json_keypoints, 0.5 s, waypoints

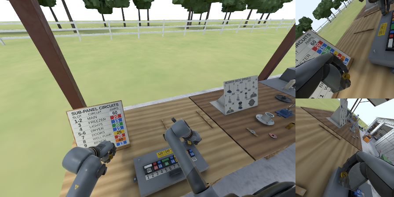R 405 -389 75, 1 0 -100, -11 -99 0, 17, tips 17 28 123, 25 61 125, 6 62 124, -14 42 56. L 441 85 117, 0 0 -100, -83 55 0, 17, tips 17 -29 123, 25 -63 125, 6 -62 124, -13 -42 57. Base. Camera 133 -26 707, 76 -24 -61, -30 -95 0
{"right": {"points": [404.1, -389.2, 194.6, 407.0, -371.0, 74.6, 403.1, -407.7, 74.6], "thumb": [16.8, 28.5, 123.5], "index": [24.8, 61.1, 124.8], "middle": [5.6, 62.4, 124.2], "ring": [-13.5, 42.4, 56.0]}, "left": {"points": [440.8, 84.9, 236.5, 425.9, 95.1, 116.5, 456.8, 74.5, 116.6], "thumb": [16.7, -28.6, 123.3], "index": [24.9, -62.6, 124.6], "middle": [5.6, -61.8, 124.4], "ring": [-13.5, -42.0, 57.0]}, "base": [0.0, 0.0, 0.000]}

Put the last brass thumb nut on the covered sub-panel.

{"right": {"points": [403.6, -389.1, 193.5, 405.6, -377.8, 73.6, 403.2, -400.2, 73.5], "thumb": [19.7, 48.3, 117.4], "index": [23.8, 50.3, 121.7], "middle": [5.6, 54.3, 121.0], "ring": [-13.3, 41.7, 56.5]}, "left": {"points": [408.3, -16.9, 225.5, 397.2, -16.8, 105.5, 419.9, -17.9, 105.6], "thumb": [18.9, -47.5, 117.9], "index": [23.9, -52.6, 121.5], "middle": [5.6, -52.7, 120.6], "ring": [-13.2, -41.3, 57.5]}}
